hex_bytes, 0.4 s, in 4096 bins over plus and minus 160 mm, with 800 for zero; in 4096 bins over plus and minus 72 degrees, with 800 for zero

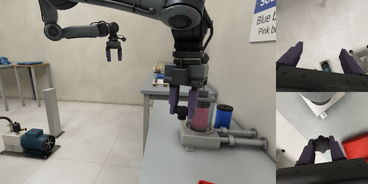R 117 158 381, 0 100 -1, 81 0 -59, 37. L -166 77 1130, 4 100 -4, -63 -1 -78, 94. Base. Camera 297, 0 27 96, 100 0 0

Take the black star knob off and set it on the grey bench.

7037BDA297FF7FE639C9C800800800800800800000800800800
